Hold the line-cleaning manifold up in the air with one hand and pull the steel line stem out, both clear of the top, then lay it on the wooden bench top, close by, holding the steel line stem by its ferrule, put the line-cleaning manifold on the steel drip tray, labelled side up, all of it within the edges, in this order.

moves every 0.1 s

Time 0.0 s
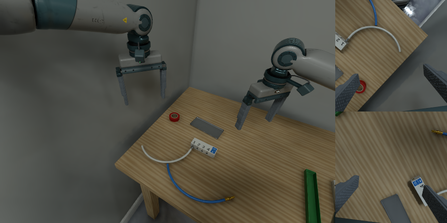C542 R582610357500600500405500469128e647561306 L479593371500600500405500469128e424508307

R499499499 L499499498500500500460
R497500499501499500500 L505501498501501500460
R494503499502497501460 L515505497503503500460
R489509499504493503460 L531512495505507500460
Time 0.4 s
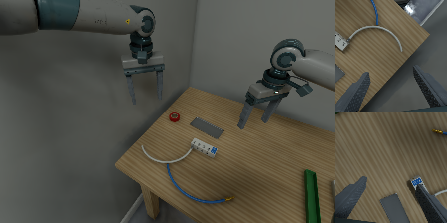C542 R581611357499600501406500467088e647561306 L482594371500600502404501471072e425509307

R484514500507490505472 L546519494508511499460
R480519501509487507500 L557524493511514499473
R477520501510486507500 L561526492512516499500e536504505
R474522501510484508500 L563527491513517499500
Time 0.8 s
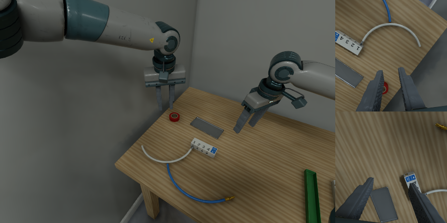C542 R574618358491599510412497453070e649561303 L501602369502599514401503488030e434510309

R473523501511484508500 L562527491513517499500
R472524501511483509500 L561527491514518499500
R471525501511483509500 L559526491514518498500e535514505
R470528501512482509500 L551525493514519498500e523524509
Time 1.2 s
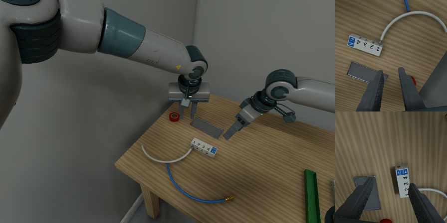C542 R564627359478596519423496436070e650562300 L522612367507596529401504509030e447512310

R470533500512482509500 L541524498515519498500e513531512
R471537500512483509500 L531523504515518498500e505532512
R472540500511483509500 L523521508514518499500e500532511
R476535499509486507500 L515517509512515499500e497528509
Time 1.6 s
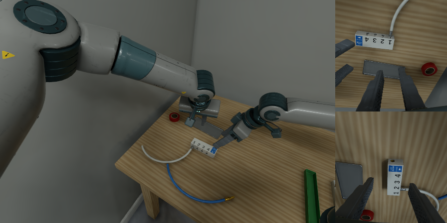C542 R555640359464590526439498421070e651565299 L533621369515590541405502531030e450521314

R482526499507489506500 L507512509509511499500
R489515499505494504500 L501506507506507499500
R495507499503497502500
hold
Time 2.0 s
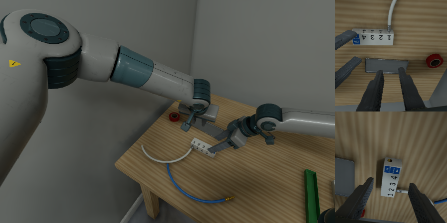C542 R551646359458587527445500416070e650568299 L534623371520587546408500539030e449526315

hold
hold
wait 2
R498498498 L498498498
R498497498
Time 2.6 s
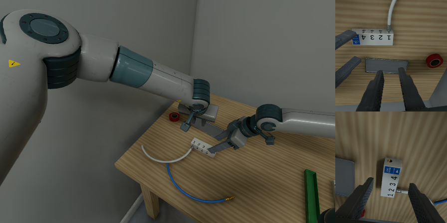C542 R551646359458587527445500416070e650568299 L534623371520587546408500539030e448526315

hold
hold
R499499499
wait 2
R499502499
R498507500
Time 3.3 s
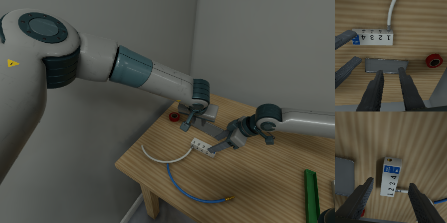C542 R551646359458587527445500416070e650568299 L534623371520587546408500539030e448526315

R496515502
R495522503
R494527504
R494527504
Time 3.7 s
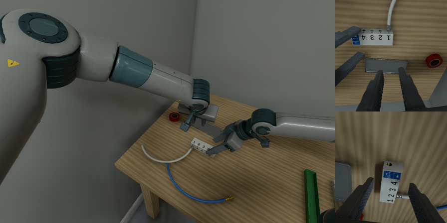C542 R549653361458587527445500416070e648572301 L534623371520587546408500539030e448526315

R495522503
R496515501
R498508501
hold
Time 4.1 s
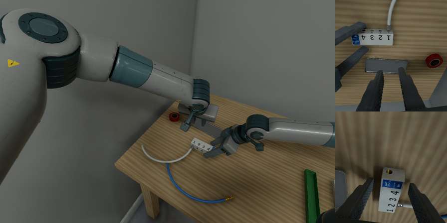C542 R548659362458587527445500416070e647576302 L534623371520587546408500539030e448526315

R499500499
R499499498500500499460
R499498498500500500460
R499498499500500500460
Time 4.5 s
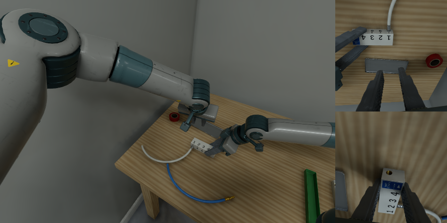C542 R548660362459587527445500416040e646576303 L534623371520587546408500539030e448526315

R499498499500500500490
R500498499500500500490
R500494499500500500490 L499500498e499507502
R500488500 L499502499e498513504
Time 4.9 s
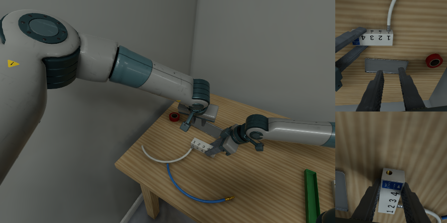C542 R548659362459587527445500416040e646576303 L534623371520587546408500539030e448526315

R501475503501499500500 L499506499e496517505
R503465508501496500500 L499509499e497519505
R508458518500493500500 L499511499e499517504
R512457526500490501500 L499513499
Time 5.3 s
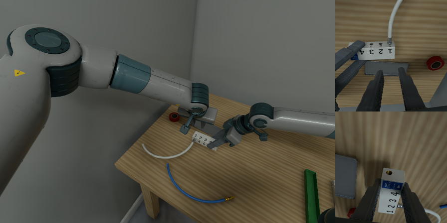C542 R550648366458587525450500414040e648572303 L533626371520587546408500539030e446531317

R513464528500489501500 L499513500
R511474525501490501500 L499512499
R507485517501493500500 L499509499
R504491509501496500500 L499505499
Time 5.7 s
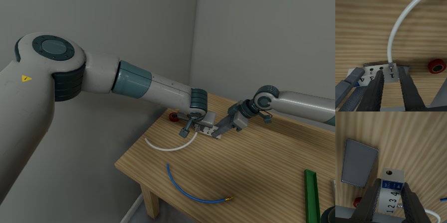C542 R554640374455587520460500408040e647569304 L533631371520587546408500539030e447534317

hold
L499500498
hold
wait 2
L500502499
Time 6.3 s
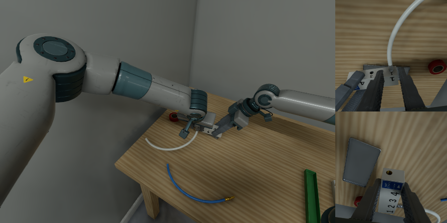C542 R554639375455587520460500408040e647569304 L533631371520587546408500539030e447535318

L500504500
L501510501e501518503
L501514502e497528504
L501518503e498530504
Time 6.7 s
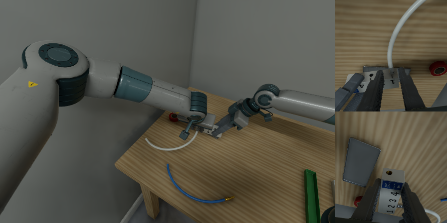C542 R554639375455587520460500408040e647569304 L534634372520587546408500539030e446539318

L501518504
L502513503
L502509501
hold
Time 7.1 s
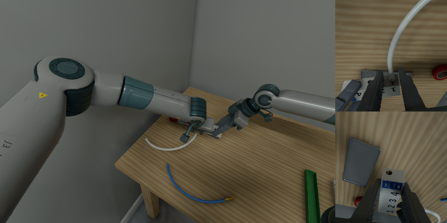C542 R554640375455587520460500408040e647569304 L534640374520587546408500539030e447546319

L499501499
hold
L498499499500500500470
L499499499
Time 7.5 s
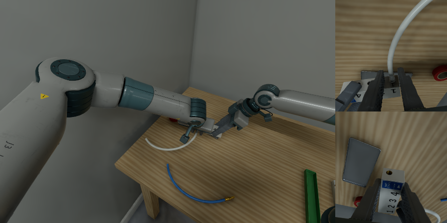C542 R554640375455587520460500408040e647569304 L534641374520587546408500539012e447546319

hold
hold
hold
R499498500 L499499497
R500498501 L499498496499499500500
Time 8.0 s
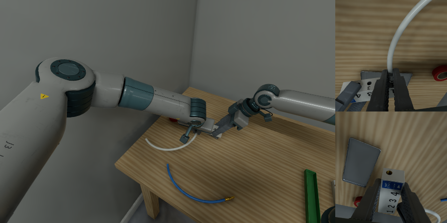C542 R554640375454587520461500408040e647569304 L534641374520587546408500539010e447546319

R500498502 L499498494498498501500
R502498504 L499498493498497501500
R502498505 L498498492498497501500
R503498506 L498498491498497501500
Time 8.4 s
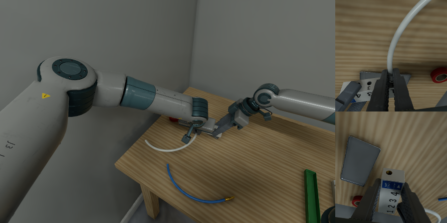C542 R554640375453587517464499407040e646570305 L534640373517587545407500536010e448546319

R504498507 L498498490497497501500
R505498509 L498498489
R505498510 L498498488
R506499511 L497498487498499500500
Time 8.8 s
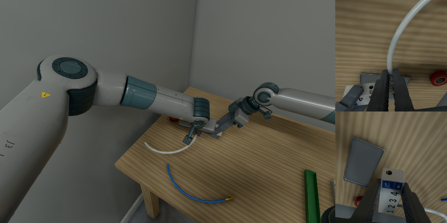C542 R555640377454587519461500408040e646570305 L534640370516589544406500534010e449545319

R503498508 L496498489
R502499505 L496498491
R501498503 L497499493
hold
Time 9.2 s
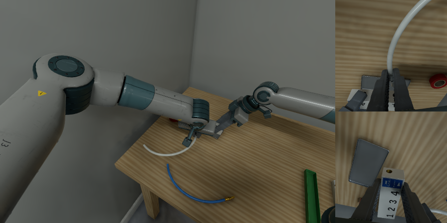C542 R556640380454587520460500408040e646571306 L533640368516589543406500533010e447544319

R500498500
hold
hold
hold
R500499503499502499500
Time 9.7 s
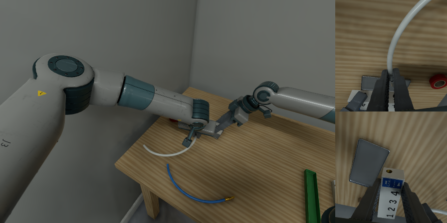C542 R556640380455587520460500408040e646571306 L533640368515589543406500533010e447544319

R501501508499505498500 L499500499
R502506518498509496500 L499505499500502501500
R503513527496513494500 L499513499500503501500
R504521533495516493500 L499525499499506501500e495531502
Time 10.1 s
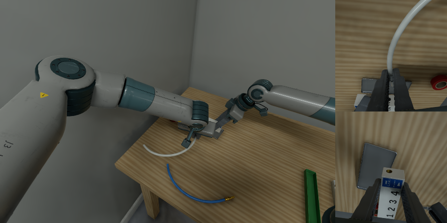C542 R557643387461590521450499413040e642573310 L533643368516589543406500535010e448545319

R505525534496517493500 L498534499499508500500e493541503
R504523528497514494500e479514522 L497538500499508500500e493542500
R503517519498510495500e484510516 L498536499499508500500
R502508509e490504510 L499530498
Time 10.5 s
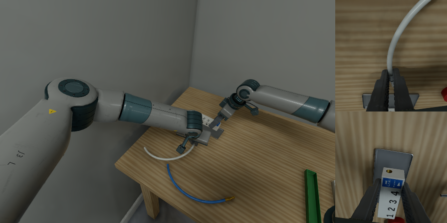C542 R559651396471593522437499422040e635578317 L532656368519590539410500544010e445558319

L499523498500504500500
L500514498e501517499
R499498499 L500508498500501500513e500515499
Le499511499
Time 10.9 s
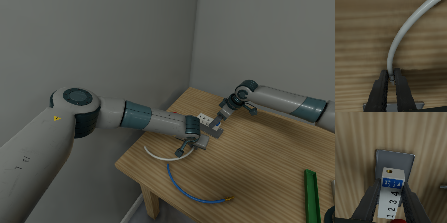C542 R559651397472593523437500423040e634579318 L532661368520590539411500546023e445563319

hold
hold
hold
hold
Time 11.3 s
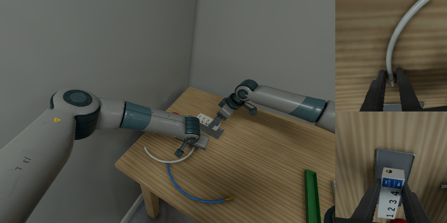C542 R559651397472593522437500423040e634579318 L532661368520590539411500546022e445565319

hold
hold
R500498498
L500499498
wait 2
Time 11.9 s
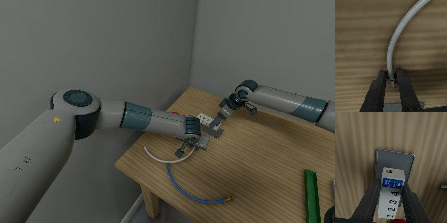C542 R559651397472593522437500423040e634579318 L532661368520590539411500546022e445565319

hold
L499497498
R500500499 L499489497
R500503499 L499478496
R499507498 L500461494
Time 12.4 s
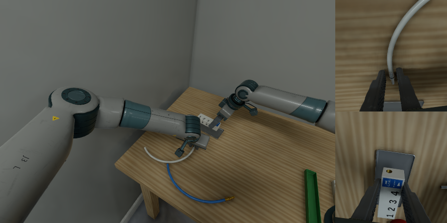C542 R559652397472593522437499423040e634579318 L532659367520590539411500546022e444562319

R499511498 L501447492
R499513498 L504442490
R499514499 L505447491
R499511499501501500500 L504462493
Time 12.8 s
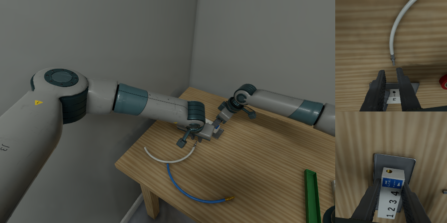C542 R559657397472593522437499423040e634581318 L533641365520590539411500546022e442550319

R499509499501501500516 L502477496
L501489497
R499501499
hold
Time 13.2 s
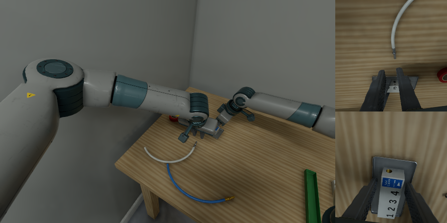C542 R559660397472593523436500423056e634582318 L534635364520590539411500546022e442546319

R500498499
R500494499
R501487498 L499499499
R502475497
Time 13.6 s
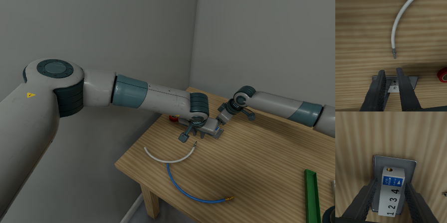C542 R559657397472593523436500423056e634581318 L534635364520590539411500546022e442546319

R503465496
R503455495
R504450495
R504449495
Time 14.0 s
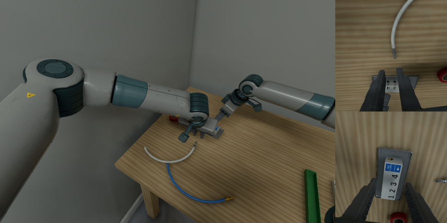C542 R560642395472593524436500423056e636576317 L534635364520590539411500546022e442546319

R504454495
R503464495
R501475497
R500486498e499493503
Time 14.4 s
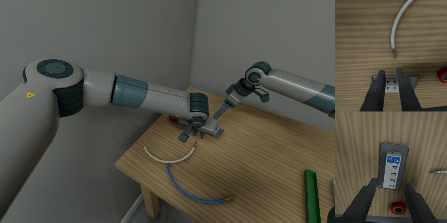C542 R562631395472593523436500423056e638572316 L534635364520590539411500546022e442546319

hold
hold
hold
R500499498
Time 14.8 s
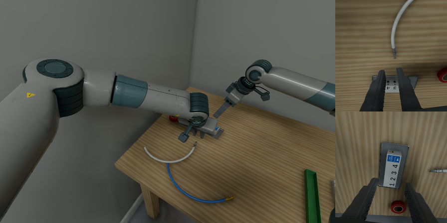C542 R562630395472593523436500423056e638570316 L534635364520590539411500546022e442546319

hold
hold
hold
hold
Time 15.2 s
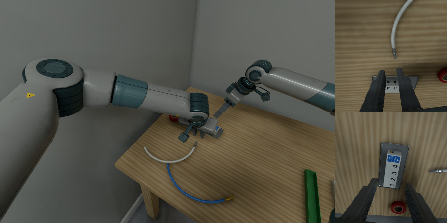C542 R562630394472593523436500423056e638570316 L534635364520590539411500546022e442546319

hold
hold
hold
hold
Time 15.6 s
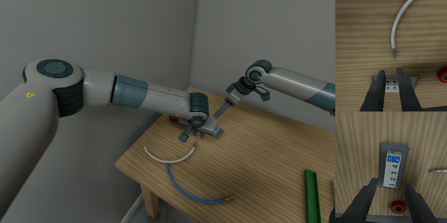C542 R562630394472593523436500423056e638570316 L534635364520590539411500546022e442546319

done
